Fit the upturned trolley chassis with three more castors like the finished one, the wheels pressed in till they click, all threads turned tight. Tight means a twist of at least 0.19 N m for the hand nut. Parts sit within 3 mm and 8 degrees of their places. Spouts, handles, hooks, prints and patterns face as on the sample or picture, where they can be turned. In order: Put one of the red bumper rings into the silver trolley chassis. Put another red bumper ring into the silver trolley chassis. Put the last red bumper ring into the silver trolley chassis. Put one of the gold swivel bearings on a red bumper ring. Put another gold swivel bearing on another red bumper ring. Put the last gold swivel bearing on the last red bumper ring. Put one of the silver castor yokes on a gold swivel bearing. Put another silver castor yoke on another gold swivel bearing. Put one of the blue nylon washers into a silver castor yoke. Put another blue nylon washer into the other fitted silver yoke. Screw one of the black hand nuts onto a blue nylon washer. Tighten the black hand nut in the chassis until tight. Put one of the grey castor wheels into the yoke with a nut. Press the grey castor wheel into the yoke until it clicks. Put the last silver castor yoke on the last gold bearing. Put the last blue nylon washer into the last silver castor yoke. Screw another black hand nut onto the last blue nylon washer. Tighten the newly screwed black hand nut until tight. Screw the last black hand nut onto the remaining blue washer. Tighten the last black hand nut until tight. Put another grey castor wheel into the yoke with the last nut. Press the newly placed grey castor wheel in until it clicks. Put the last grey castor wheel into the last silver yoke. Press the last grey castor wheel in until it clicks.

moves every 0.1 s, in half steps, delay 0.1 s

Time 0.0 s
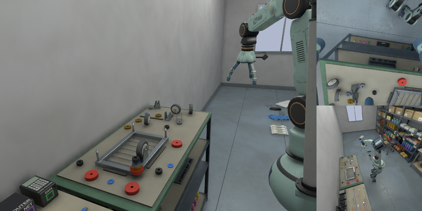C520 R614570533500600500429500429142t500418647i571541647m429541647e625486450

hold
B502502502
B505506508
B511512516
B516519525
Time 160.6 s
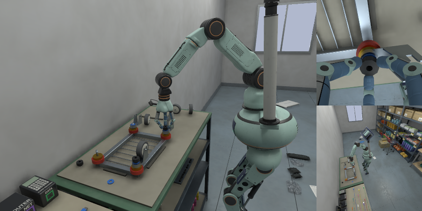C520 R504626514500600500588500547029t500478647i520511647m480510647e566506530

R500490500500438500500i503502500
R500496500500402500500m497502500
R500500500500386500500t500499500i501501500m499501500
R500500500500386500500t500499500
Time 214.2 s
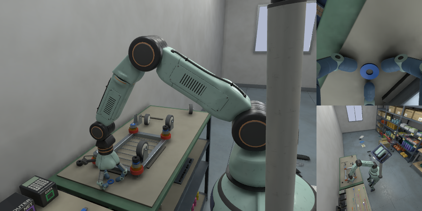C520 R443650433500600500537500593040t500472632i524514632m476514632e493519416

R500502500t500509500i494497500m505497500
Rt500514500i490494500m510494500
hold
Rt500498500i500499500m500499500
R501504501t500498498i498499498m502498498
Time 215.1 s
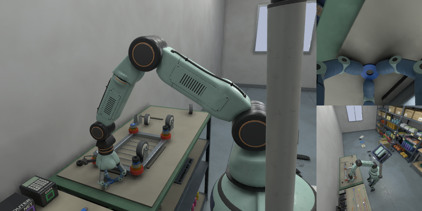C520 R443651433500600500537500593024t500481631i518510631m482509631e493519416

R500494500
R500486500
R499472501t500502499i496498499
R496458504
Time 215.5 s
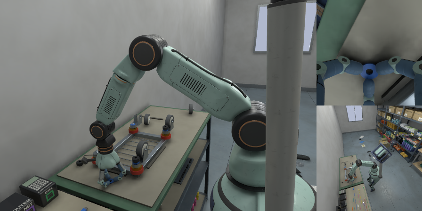C520 R443649433500600500537500593023t500481632i517509631m483509631e493518416

R487442518
R477434535501498499500i497498498
R466436551501494499500
R460444559500494500500
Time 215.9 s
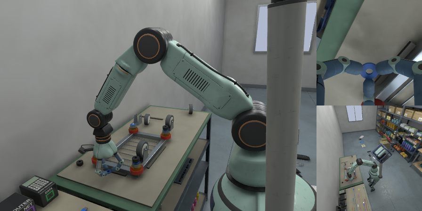C520 R441638437500600500537500593023t500481632i517509632m483509631e497513416

R455448563500494500500
R455452563500494500500
R455458566500494500500m503499499
R455464566500494500500
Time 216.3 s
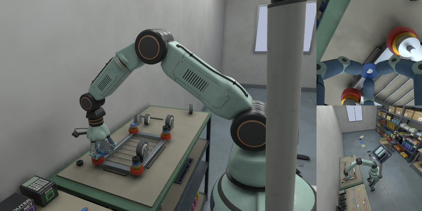C520 R432626450500600500532500595023t500481632i517509632m483509631e497515421

R462476557500494500500
R471488543t500503499
R485496522501498501500i497497498
R495498507
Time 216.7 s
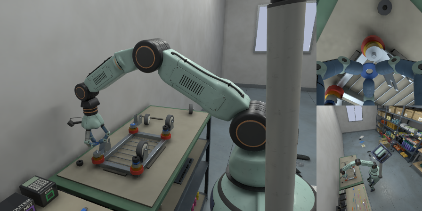C520 R424620462501600500529500596023t500481632i517509632m483509632e494523427

R500500500
hold
hold
hold
R499522499
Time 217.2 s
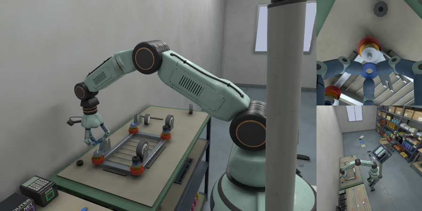C520 R423620463500600500528500596023t500481632i517509632m483509632e494523427

R499542499
R500542500
R500530500
R500520500
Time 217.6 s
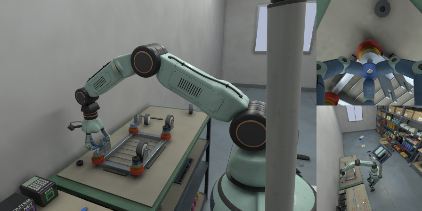C520 R423626463500600500528500596023t500481632i517509632m483509632e493526428

R500514500
R500510500
R500510500
R500506500
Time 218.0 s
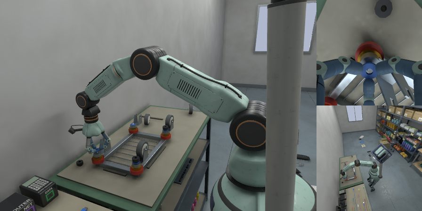C520 R423630463500600500528500596023t500481632i517509632m483509632e492528428

hold
hold
R500504500
R500510500
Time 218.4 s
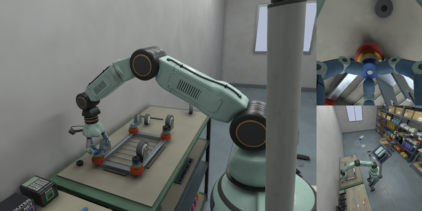C520 R423631463500600500528500596023t500481632i517509632m483509632e492528428

R500512500t500503498m502499500
R500510500
R500506500
hold
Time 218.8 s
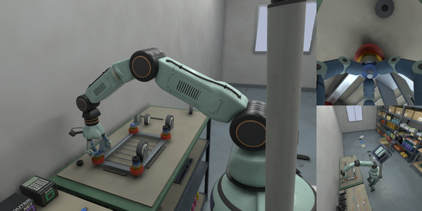C520 R423633463500600500528500596023t500481632i517509632m483509632e491529428

hold
Rt500501499i498499499m501499499
Rt500501500i499500500m501500500
R500500500t500498500i502501500m498501500
Rt500495500i504502500m496502500
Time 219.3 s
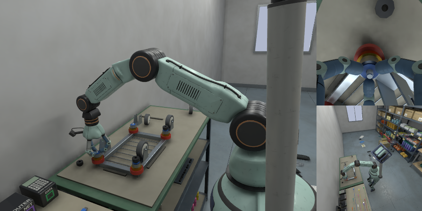C520 R423633463500600500528500596023t500481632i517509632m483509632e491529428

Rt500491500i508505500m493504500
Rt500492501i506504500
Ri503503501
hold
